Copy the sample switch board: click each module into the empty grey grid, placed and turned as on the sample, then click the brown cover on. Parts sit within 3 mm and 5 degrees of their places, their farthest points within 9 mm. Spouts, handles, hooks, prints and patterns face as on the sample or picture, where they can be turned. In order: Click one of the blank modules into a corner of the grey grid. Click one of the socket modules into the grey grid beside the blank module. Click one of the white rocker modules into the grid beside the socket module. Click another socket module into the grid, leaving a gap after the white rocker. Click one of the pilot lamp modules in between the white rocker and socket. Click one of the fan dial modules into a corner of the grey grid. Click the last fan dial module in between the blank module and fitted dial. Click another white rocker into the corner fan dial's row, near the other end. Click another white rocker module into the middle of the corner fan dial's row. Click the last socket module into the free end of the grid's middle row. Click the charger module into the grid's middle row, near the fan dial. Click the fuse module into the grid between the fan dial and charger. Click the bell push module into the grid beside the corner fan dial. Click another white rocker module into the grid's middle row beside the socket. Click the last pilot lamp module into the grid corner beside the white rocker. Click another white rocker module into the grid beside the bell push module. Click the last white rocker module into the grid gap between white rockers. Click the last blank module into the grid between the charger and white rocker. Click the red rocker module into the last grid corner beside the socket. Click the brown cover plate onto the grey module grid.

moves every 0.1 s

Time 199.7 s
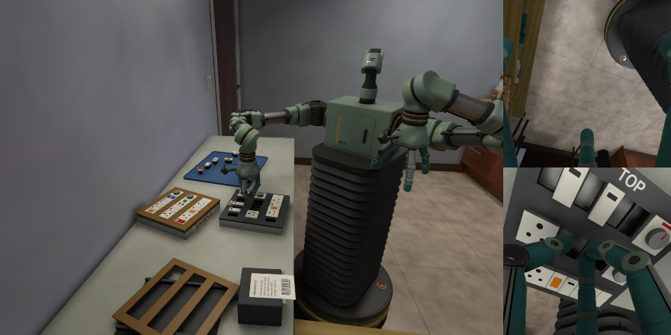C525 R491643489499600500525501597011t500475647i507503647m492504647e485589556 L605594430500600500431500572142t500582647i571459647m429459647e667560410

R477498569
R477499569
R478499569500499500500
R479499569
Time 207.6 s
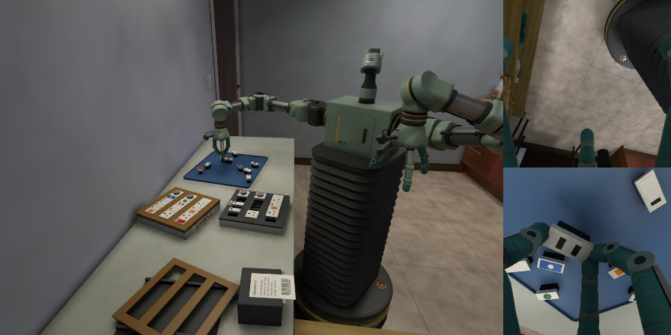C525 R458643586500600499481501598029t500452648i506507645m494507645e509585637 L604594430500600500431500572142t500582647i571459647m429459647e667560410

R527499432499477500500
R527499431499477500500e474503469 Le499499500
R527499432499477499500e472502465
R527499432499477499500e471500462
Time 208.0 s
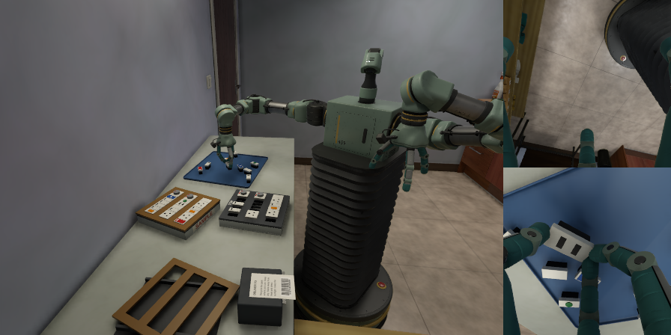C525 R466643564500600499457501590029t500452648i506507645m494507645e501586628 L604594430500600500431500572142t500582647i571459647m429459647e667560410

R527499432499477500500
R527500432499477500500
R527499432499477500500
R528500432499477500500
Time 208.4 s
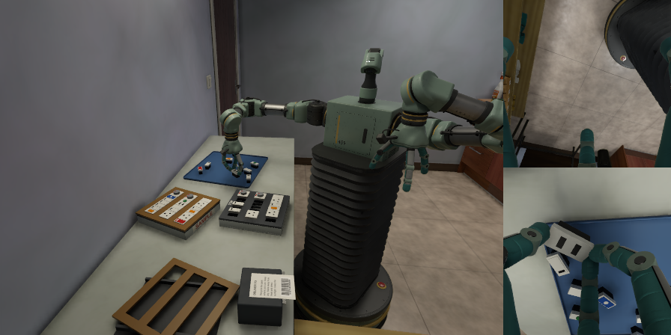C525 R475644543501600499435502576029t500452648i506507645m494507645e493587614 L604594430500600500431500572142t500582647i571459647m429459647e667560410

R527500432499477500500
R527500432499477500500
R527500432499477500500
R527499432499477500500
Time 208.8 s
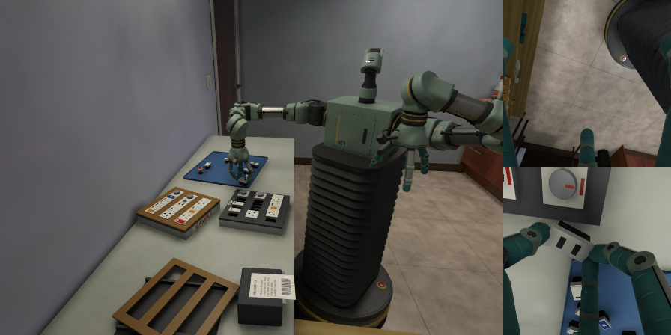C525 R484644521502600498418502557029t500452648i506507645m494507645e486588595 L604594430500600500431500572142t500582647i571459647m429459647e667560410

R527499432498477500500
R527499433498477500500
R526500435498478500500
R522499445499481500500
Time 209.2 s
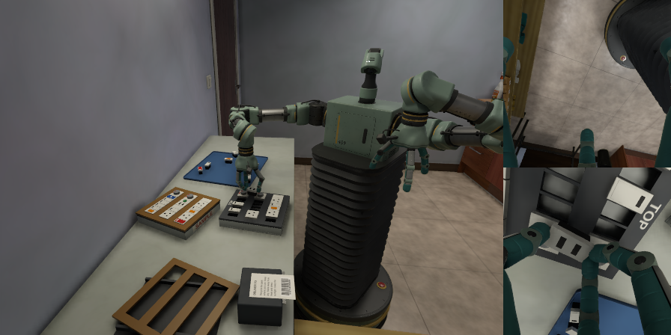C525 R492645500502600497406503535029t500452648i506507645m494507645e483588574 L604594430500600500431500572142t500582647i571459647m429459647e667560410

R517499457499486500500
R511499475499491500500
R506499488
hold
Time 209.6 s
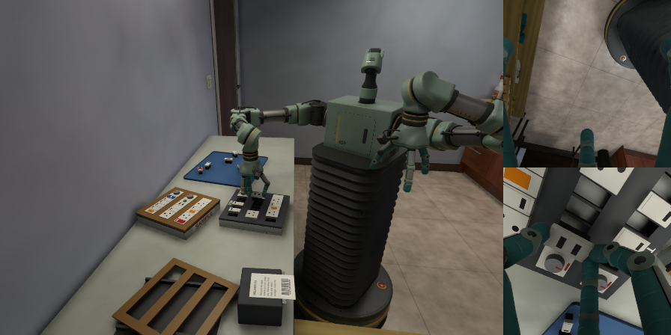C525 R496645491503600497403503525029t500452648i506507645m494507645e484587562 L604594430500600500431500572142t500582647i571459647m429459647e667560410

hold
hold
hold
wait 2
R500499503
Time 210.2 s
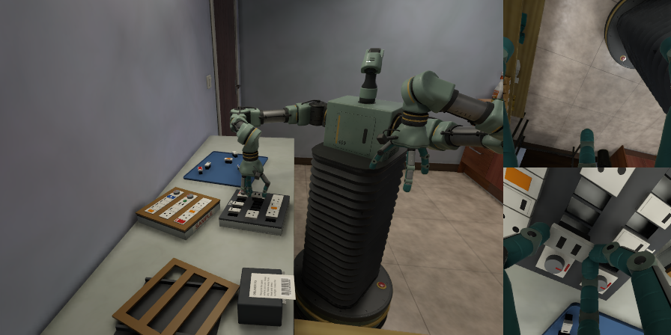C525 R496645491503600497403503525029t500452648i506507645m494507645e484587562 L604594430500600500431500572142t500582647i571459647m429459647e667560410

hold
hold
R500499501
R500499501
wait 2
R501505501
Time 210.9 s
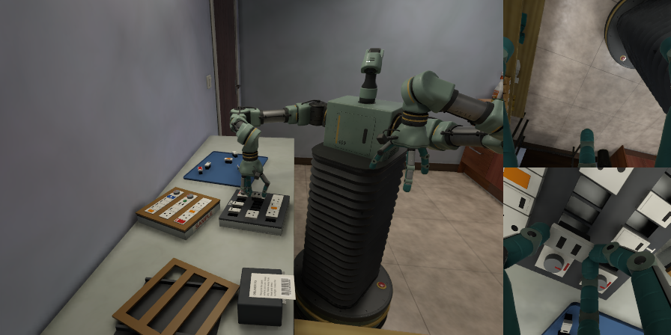C525 R496645491503600497403503525029t500452648i506507645m494507645e484587563 L604594430500600500431500572142t500582647i571459647m429459647e667560410

R501511500500499500500
R501516500
R501515500
R501514501
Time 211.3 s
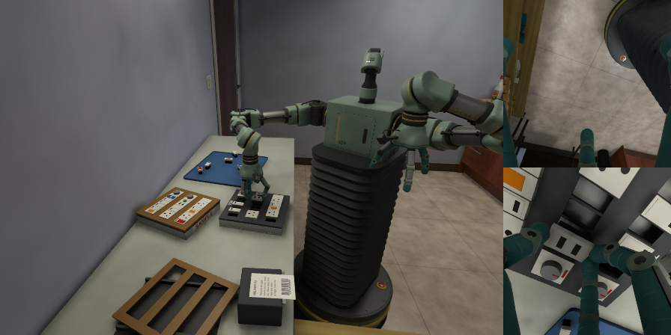C525 R496649491503600497403503524029t500452648i506507645m494507645e484590562 L604594430500600500431500572142t500582647i571459647m429459647e667560410

R501513502
R501513502
R501512502
R501511502
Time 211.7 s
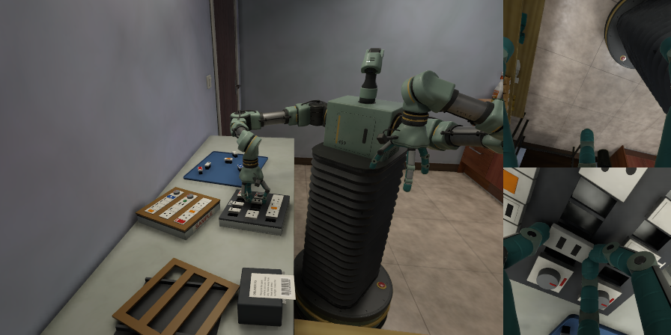C525 R496653491503600497403503524028t500452648i506507645m494507645e484592563 L605594430500600500431500572142t500582647i571459647m429459647e667560410

R500507501
R500502501
R500499501
hold
R500499501
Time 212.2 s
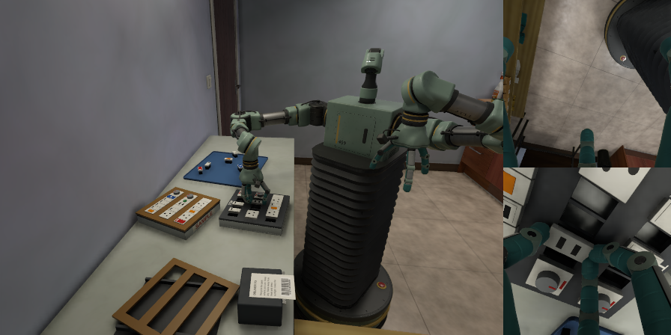C525 R496653491503600497403504524028t500452648i506507644m494507645e484592563 L604594430500600500431500572142t500582647i571459647m429459647e667560410

hold
hold
Rt500481499i506504500m494504500
Rt500477498
Rt500478497i506504499m494504499
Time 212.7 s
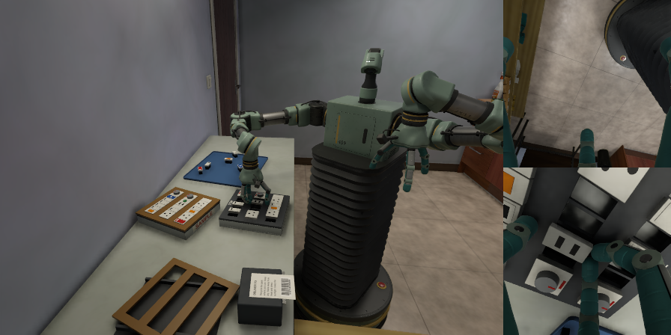C525 R496653491503600497403503524046t500434647i510510644m490510644e484592562 L604594430500600500431500572142t500582647i571459647m429459647e667560410

Rt500492498i504501501m496501501
Rt500505500i501498502m499498502
Rt500512501
Rt500514501
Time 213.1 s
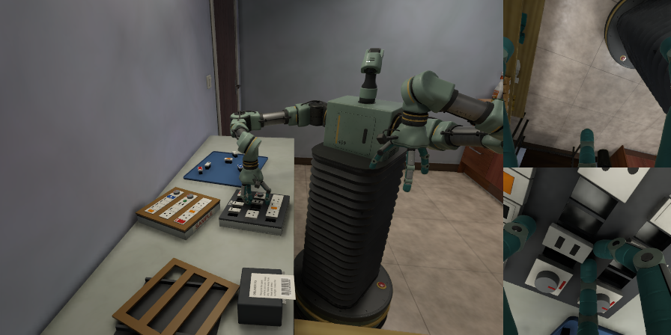C525 R496653491503600497403503524043t500441647i512509646m488509646e484592562 L604594430500600500431500572142t500582647i571459647m429459647e667560410

Rt500506500m501498500
Rt500499500i500499500m500499500
hold
Rm500499500
Rt500499500
Rt500499500
Rm501499500
R500497501m501498500
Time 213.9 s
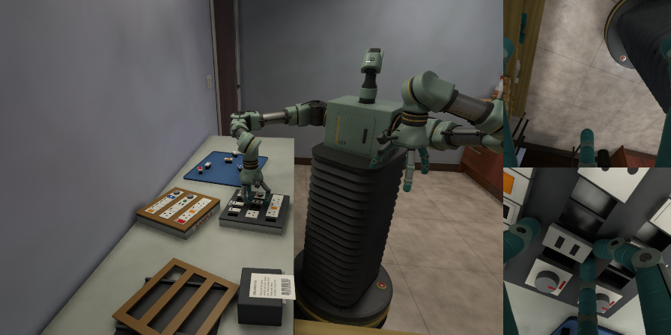C525 R496653491503600497403503524042t500442647i512508646m488508646e484592562 L604594430500600500431500572142t500582647i571459647m429459647e667560410

R499492501
R499488501m501498500
R500485501501500501500m502498500
R505487500502501501500m501500500
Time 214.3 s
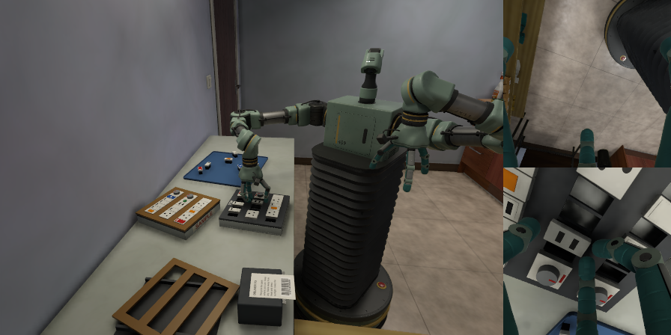C525 R496650491502600497403503524041t500442647i512508646m489506647e484591562 L604594430500600500431500572142t500582647i571459647m429459647e667560410

R511491497503501502500m500501500
R513495496503501503500i500499501m499501500
hold
R505498499
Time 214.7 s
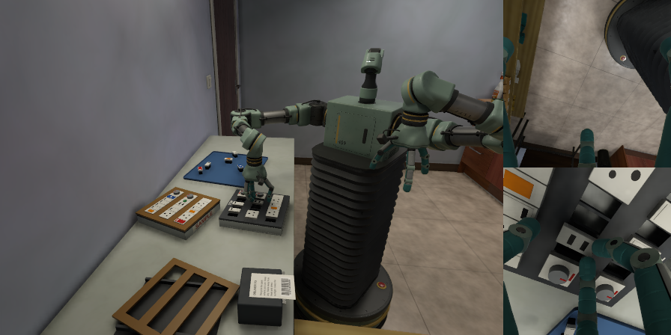C525 R499649490500600500403499525041t500442647i512507647m489507647e485589559 L604594430500600500431500572142t500582647i571459647m429459647e667560410

hold
hold
hold
Rt500521500i495497500m504497500
Rt500519501
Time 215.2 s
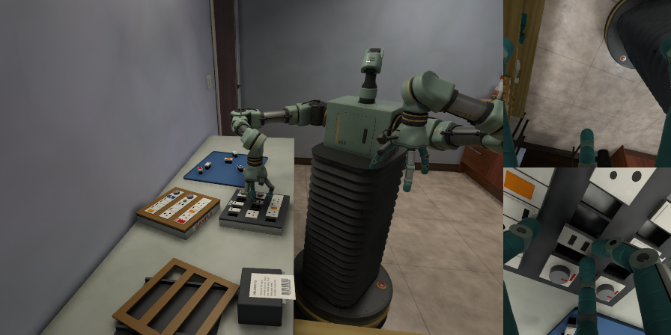C525 R499649490499600500403499525037t500446647i511507647m489506647e485588559 L604594430500600500431500572142t500582647i571459647m429459647e667560410

Rt500518500
Rt500516500
Rt500515499
hold
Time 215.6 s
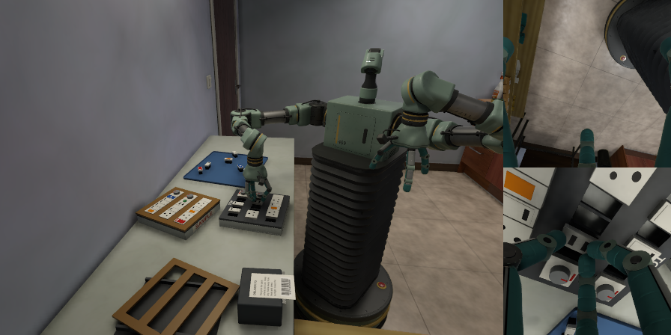C525 R499649490499600500403499525015t500471647i507504647m492504647e485588559 L604594430500600500431500572142t500582647i571459647m429459647e667560410

hold
hold
hold
R501503501
R501508501499500499500
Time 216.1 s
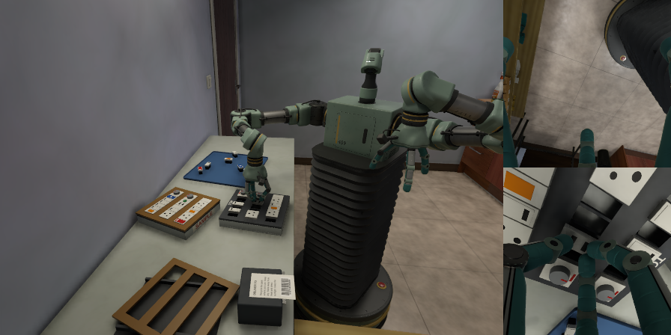C525 R499649490499600500403499525012t500475647i507504647m492504647e485589559 L604594430500600500431500572142t500582647i571459647m429459647e667560410

R501512502
R501513502
R502518503m501500500
R502524503
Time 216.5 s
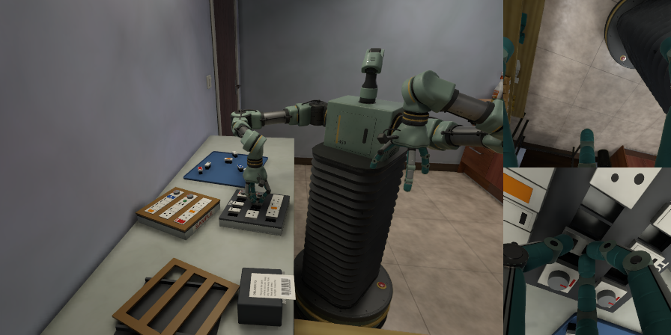C525 R499652490500600499403500525011t500476646i507504646m493504646e485590559 L605594430500600500431500572142t500582647i571459647m429459647e667560410

R502523503t500501500m502500500
R502520503
Rt500501501m502500502
Rm503500501
hold
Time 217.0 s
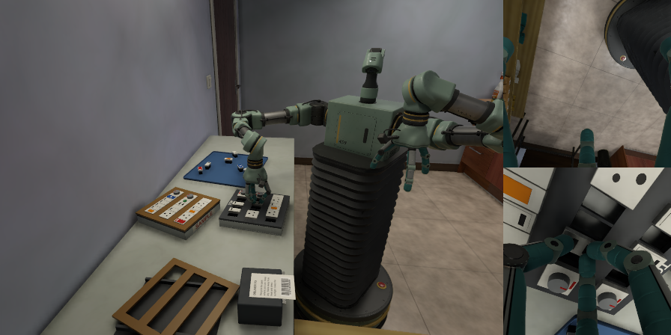C525 R499652490500600498403500526011t500476646i507504646m493504646e485591559 L605594430500600500431500572142t500582647i571459647m429459647e667560410

Rt500499500m500500501
R501513503
R501500503m499500501
R500486510
R498472522501502500500t500500501i499500502m499501502
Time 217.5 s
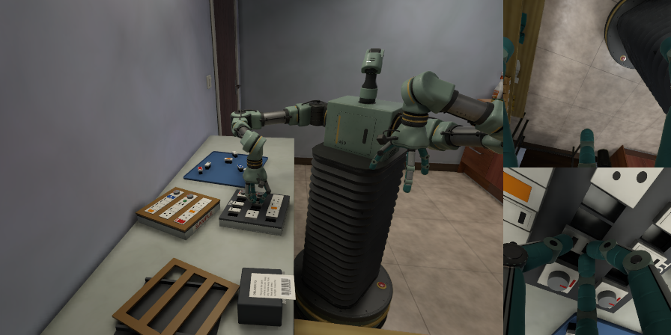C525 R499651491501600500403501525012t500475646i508504647m492504647e485590559 L604594429500600501430500572142t500582647i571459647m429459647e667560410

R495466539500504500500e496483537
R492472555500507500500i499500500m501500500e498489553
R490485566500508500500i500500499m501500499
R487494571500509500500
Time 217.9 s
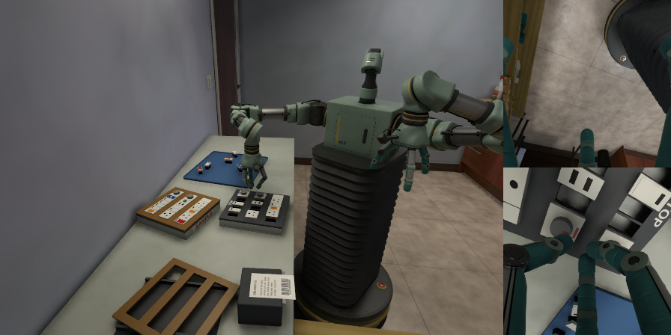C525 R496643507500600499405500532012t500475647i507504648m492504647e483586574 L605594430500600500431500572142t500582647i571459647m429459647e667560410

R486498573500509500500i500500499m501500499
R486499573500508500500
R486499573501508500500
R487499573501508500500
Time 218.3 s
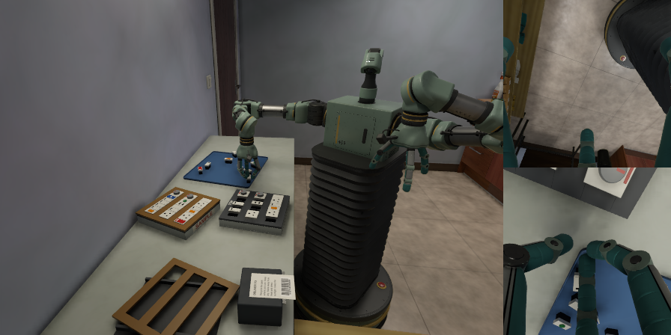C525 R490643530500600499409500541012t500475647i507504647m493504647e487586598 L604594430500600500431500572142t500582647i571459647m429459647e667560410

R487499573501509500500
R488499573500509500500
R489499574500509500500
R492499574500509500500
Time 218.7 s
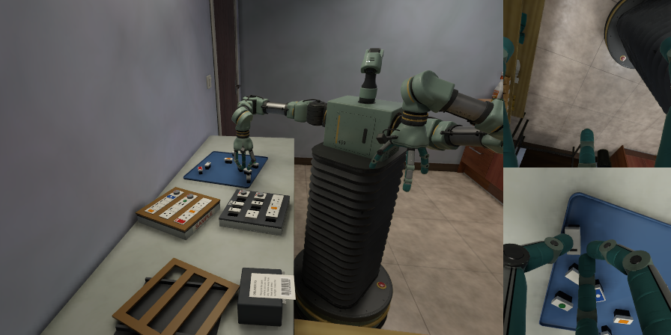C525 R486643553500600499413501550012t500475647i507504647m493504647e496585621 L604594430500600500431500572142t500582647i571459647m429459647e667560410

R497498574501509500500
R502498574501509500500
R509498573501508500500
R516499572501508500500
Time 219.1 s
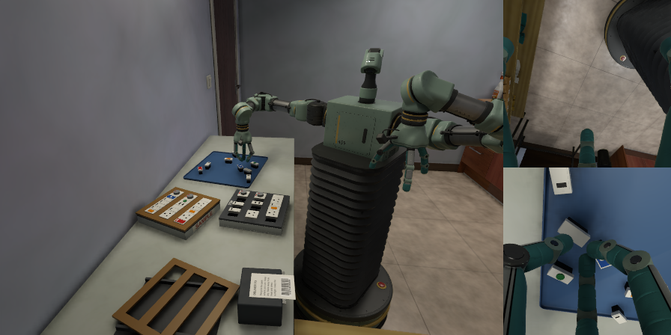C525 R486643577500600499418501558012t500475647i507504647m493504647e511585640 L604594430500600500431500572142t500582647i571459647m429459647e667560410

R523502569500508500500e561499547
R527508566500508500500e563501542
R525515556500507500500e555503533
R519522540
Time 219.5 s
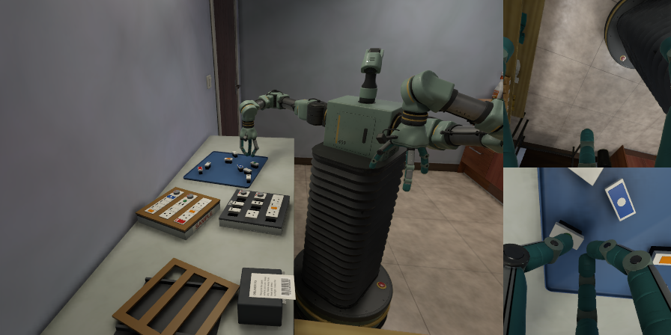C525 R493646597500600499424501564012t500475647i507504647m493504647e531585654 L604594430500600500431500572142t500582647i571459647m429459647e667560410

R511521522
R506514510
hold
R502501501
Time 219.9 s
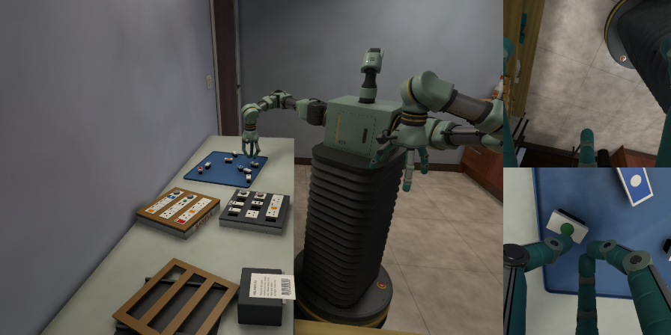C525 R495651601500600499424501565012t500475647i507504647m493504647e537586657 L604594430500600500431500572142t500582647i571459647m429459647e667560410

hold
hold
hold
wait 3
Rt500486500i503502500m497502500
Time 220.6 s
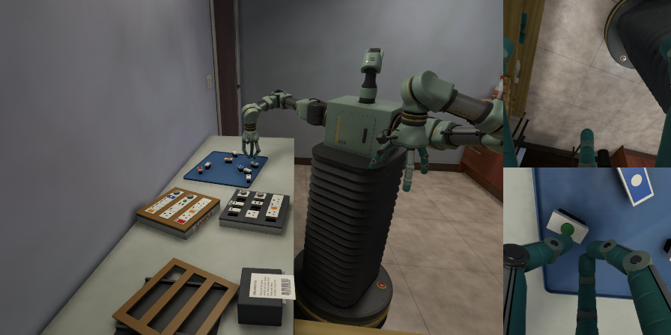C525 R495651601500600500424501565012t500475647i508504647m493504647e537586657 L604594430500600500431500572142t500582647i571459647m429459647e667560410

Rt500482502
Rt500481502
Rt500481500i501501500
Rt500484498
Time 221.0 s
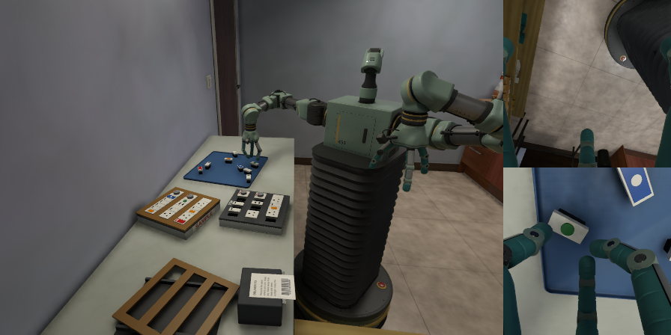C525 R495651601500600500424501565033t500450649i510506647m490506647e537586657 L604594430500600500431500572142t500582647i571459647m429459647e667560410

Rt500487498
hold
hold
hold
R501508499
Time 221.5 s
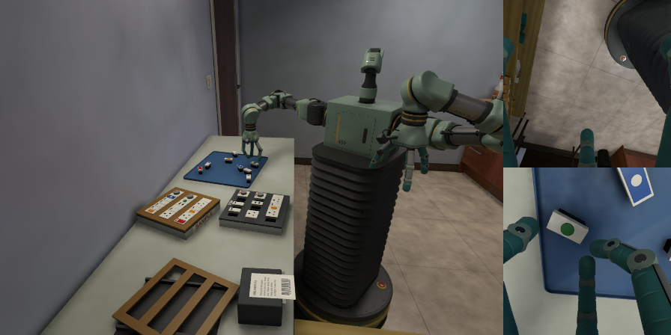C525 R495651601500600499424501565039t500441647i510506647m490506647e537586657 L604594430500600500431500572142t500582647i571459647m429459647e667560410

R501518499501501501500
R501523499
R501522500
R501515500
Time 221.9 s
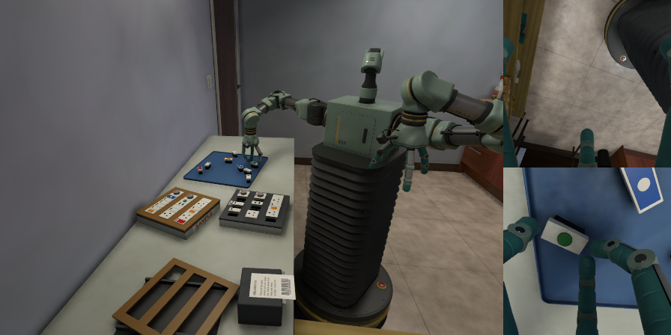C525 R495657601500600500425499566040t500441647i510506647m490506647e536586657 L604594430500600500431500572142t500582647i571459647m429459647e667560410

hold
hold
hold
hold
Rt500512500i492495496m508495496
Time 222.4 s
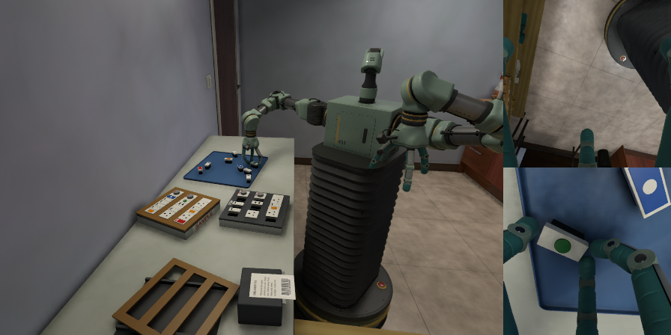C525 R495659601499600500425499566040t500441647i510506647m490506647e535586656 L604594430500600500431500572142t500582647i571459647m429459647e667560410

Rt500522500i489494493m511493493
Ri490494493m510494493
Rt500523498i488492492m512493492
Rt500525496i488491492m512491492
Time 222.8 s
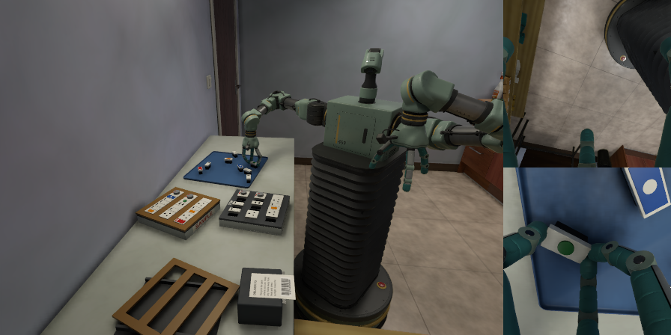C525 R495659601500600500425499566029t500450648i506506645m494506645e535586657 L604594430500600500431500572142t500582647i571459647m429459647e667560410

hold
Rt500522496i489489492m511489492
Ri489488491m511488491
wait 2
R501486500e500501500
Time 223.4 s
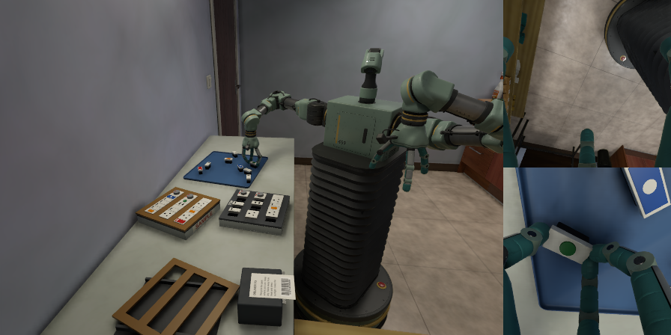C525 R495659601500600500425499566029t500452648i506507645m494507645e535586657 L604594430500600500431500572142t500582647i571459647m429459647e667560410

R501473499e501499501
R498459494500499500500e496497500
R495454487500498500500
R487461471500496500500
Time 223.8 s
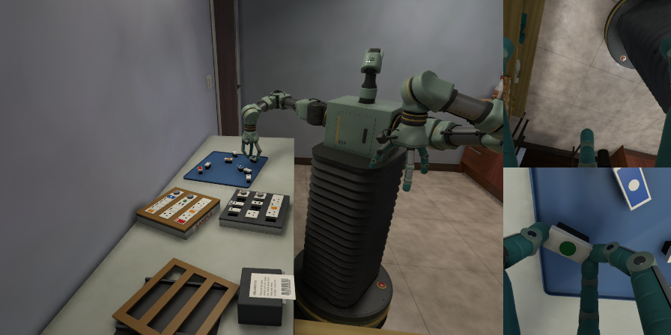C525 R494649599499600500424499565029t500452648i506507645m494507645e535586656 L604594430500600500431500572142t500582647i571459647m429459647e667560410

R481473456500494499500
R478486444499493499500
R479494437499492500500
R484498433499492500500
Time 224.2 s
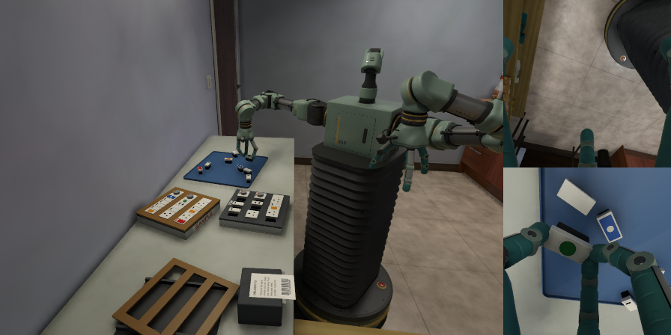C525 R488643584500600500420500560029t500452648i506507645m494507645e519585647 L604594430500600500431500572142t500582647i571459647m429459647e667560410

R490499431499491500500
R496499431500491500500
R501500431500491500500
R504500430499491501500e455501442
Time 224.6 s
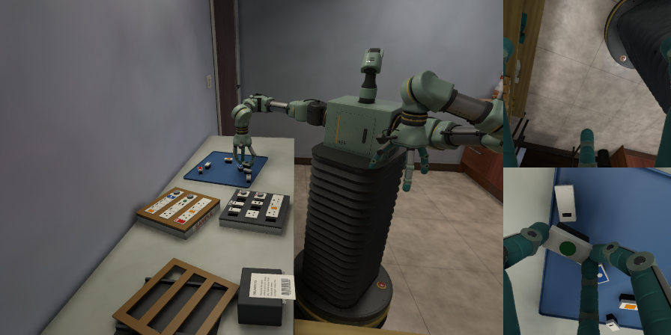C525 R485643562500600500414500552029t500452648i506507645m494507645e503586630 L604594430500600500431500572142t500582647i571459647m429459647e667560410

R507500430499491500500e459501439
R510500430499491500500e463499437
R512501431499492500500
R514500432499492500500
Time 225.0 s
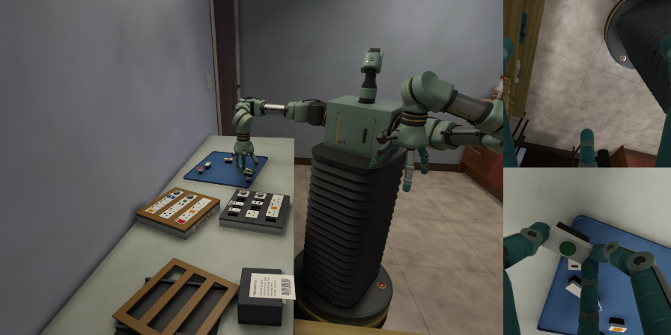C525 R488644539501600500410501543029t500452648i506507645m494507645e491586610 L604594430500600500431500572142t500582647i571459647m429459647e667560410

R514500432499492501500
R515500432499491500500
R515501432499491500500
R515501432499491500500
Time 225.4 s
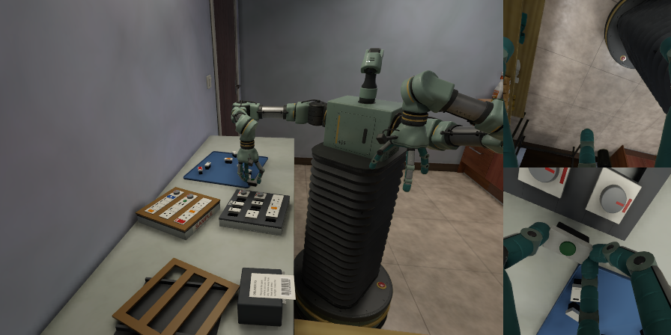C525 R492644518501600499406501535029t500452648i506507645m494507645e485586588 L604594430500600500431500572142t500582647i571459647m429459647e667560410

R515501435499492500500
R513500445499493500500
R510499458499495500500
R506499475
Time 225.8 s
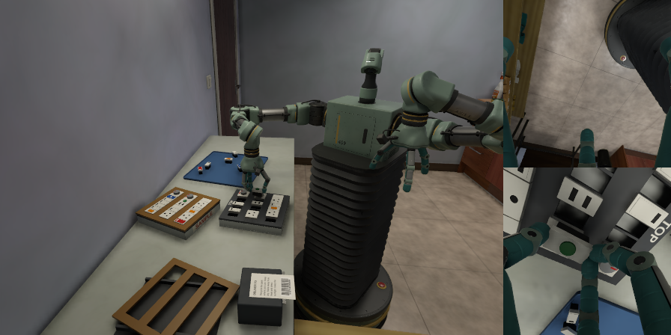C525 R497645499501600499404501527029t500452648i506507645m494507645e484587569 L604594430500600500431500572142t500582647i571459647m429459647e667560410

hold
hold
hold
hold
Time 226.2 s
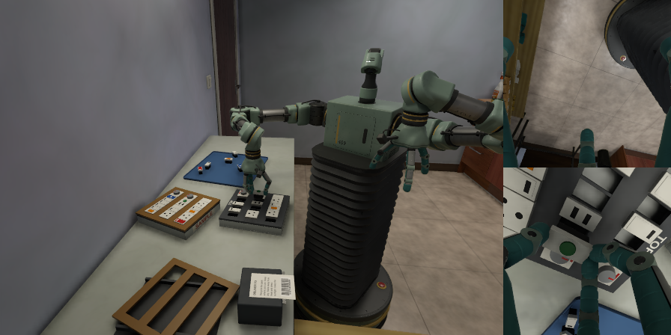C525 R498645496501600498403501526029t500452648i506507645m494507645e484587566 L604594430500600500431500572142t500582647i571459647m429459647e667560410

hold
hold
hold
R500499502
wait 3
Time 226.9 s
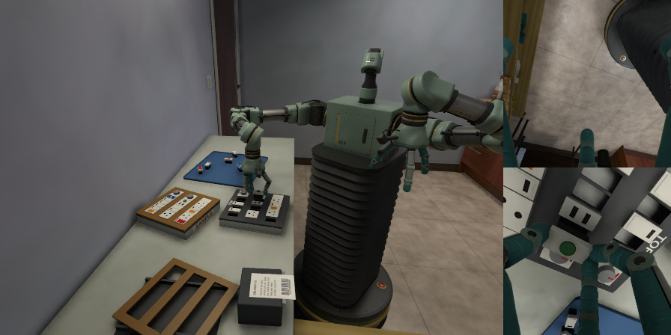C525 R497645496501600498403501526029t500452648i506507645m494507645e484587566 L604594430500600500431500572142t500582647i571459647m429459647e667560410

R501505502500499500500
R501510502500498500500
R501515502
R501515502
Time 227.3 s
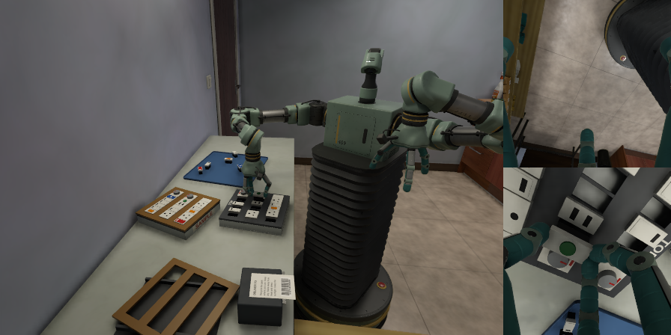C525 R498648496501600498403501524029t500452648i506507645m494507645e484588566 L604594430500600500431500572142t500582647i571459647m429459647e667560410

R500514502
R500513502
R501513501
R501512501
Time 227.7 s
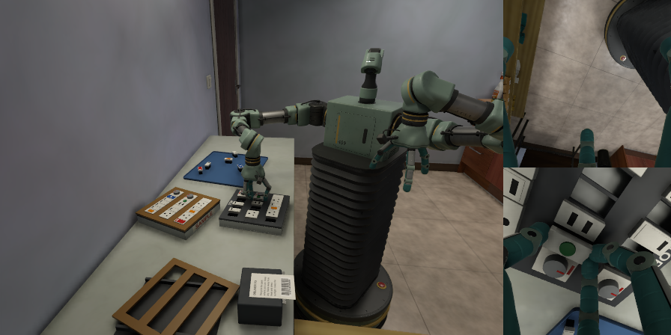C525 R497652496501600498403501524028t500452648i506507645m494507645e484591566 L604594430500600500431500572142t500582647i571459647m429459647e667560410

R501510501
R501508502
R500501501
R500498502
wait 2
